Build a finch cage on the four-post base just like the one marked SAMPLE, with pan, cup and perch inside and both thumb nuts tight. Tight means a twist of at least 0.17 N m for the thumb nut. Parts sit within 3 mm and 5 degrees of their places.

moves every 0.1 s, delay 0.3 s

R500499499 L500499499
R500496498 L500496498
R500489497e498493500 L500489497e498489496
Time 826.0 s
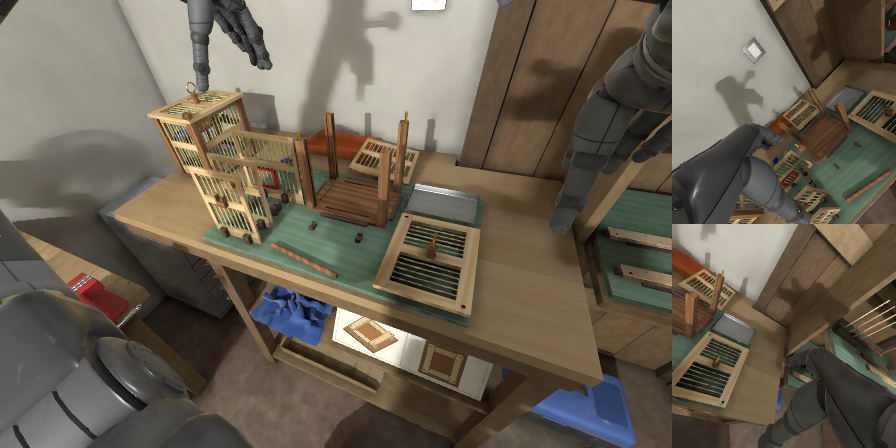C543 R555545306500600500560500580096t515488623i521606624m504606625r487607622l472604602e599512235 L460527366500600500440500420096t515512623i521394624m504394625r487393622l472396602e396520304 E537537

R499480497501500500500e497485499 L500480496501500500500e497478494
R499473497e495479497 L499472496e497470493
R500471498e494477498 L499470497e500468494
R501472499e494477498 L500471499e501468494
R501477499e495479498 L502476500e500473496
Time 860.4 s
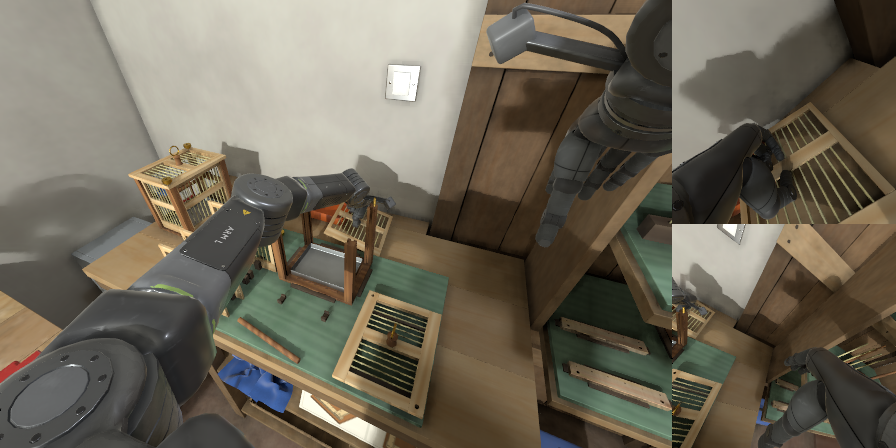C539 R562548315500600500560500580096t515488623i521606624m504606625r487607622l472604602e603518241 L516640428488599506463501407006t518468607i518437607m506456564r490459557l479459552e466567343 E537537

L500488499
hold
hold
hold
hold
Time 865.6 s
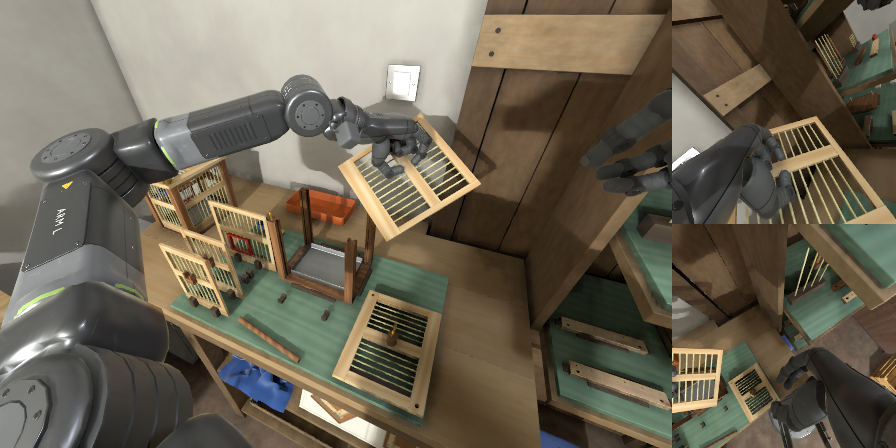C539 R564532309441576526580559511023t515527624i523566625m506566625r490540566l479539560e607513231 L533562365544589511415545473007t517467606i518436608m506455563r490457556l478458551e417545333 E537537

L508497468502512493500
L508497469502513493500
L507497469503513494500
L507497468503513494500
L508497468503513493500
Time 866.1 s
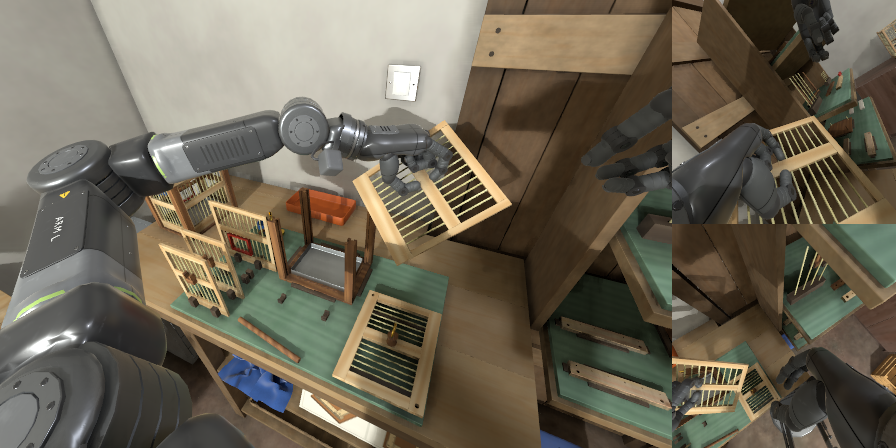C539 R564532309440576526580559510023t515527624i523566625m506566625r490540566l479539560e607514231 L538561347557582504418558496007t518467606i518436608m506455563r490457556l478458551e415550333 E537537

L508498469502513493500
L508497470502512494500
L507497471502511494500
L506498474502510495500e507507504
L505498480502508496500e505505503
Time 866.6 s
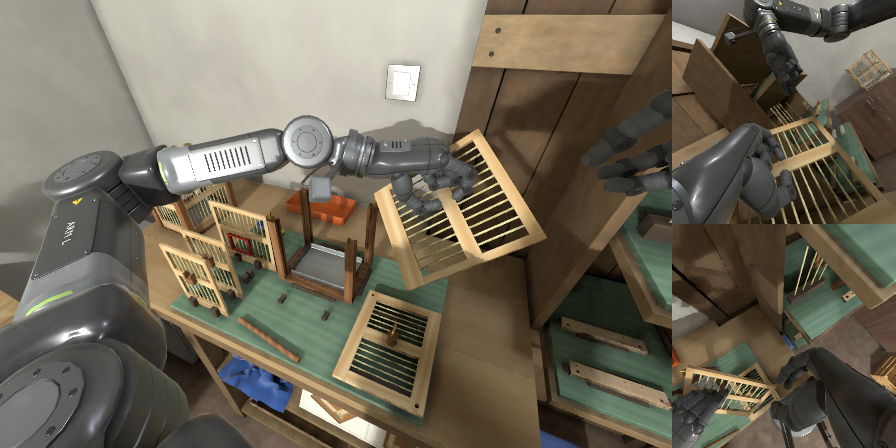C539 R564532309440576526580559510023t515527624i523566625m506566625r490540566l479539560e607514231 L541560333566575494426566516007t518467606i518436608m506455563r490457556l478458551e417553334 E537537

R500499498 L504498485502506497500e506504503
L503498490501504498500e503502502
Le501501501
L501498497
L500499498
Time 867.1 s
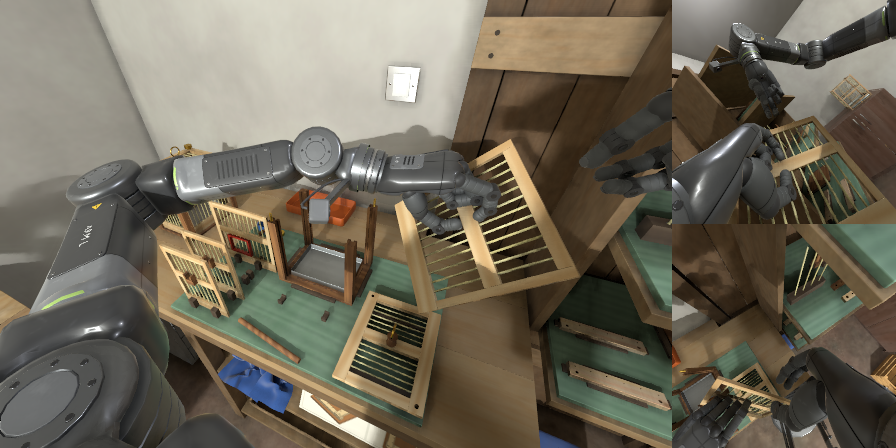C539 R564532309440576527580559511024t515527624i523566625m506566625r490540566l479539560e607514231 L544559321570570486436571530007t518467606i518436608m506455563r490457556l478458551e420557336 E537537

hold
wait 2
R501499497
hold
R501498497
hold
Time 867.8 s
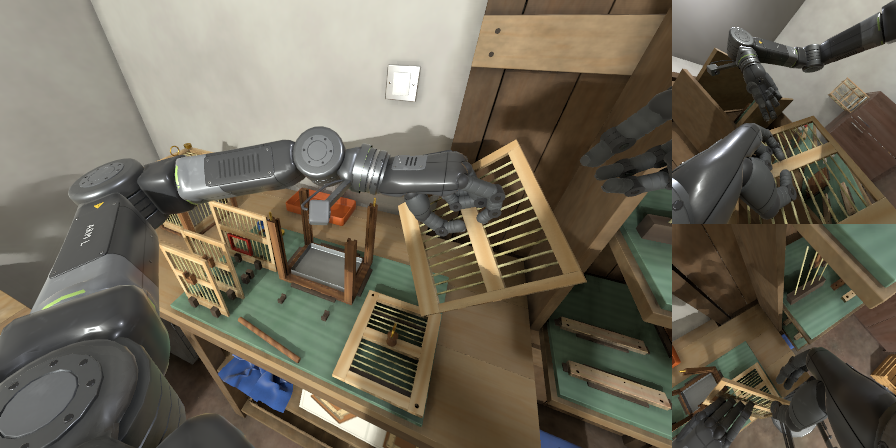C539 R564532309440576526580559511024t515527624i523566625m506566625r490540566l479539560e607514231 L544559320570569485436571531007t518467606i518436608m506455563r490457556l478458551e420557336 E537537

hold
R499504499503498500500
R497508501505495500500
R496511501506493500500
R496512501507493500500
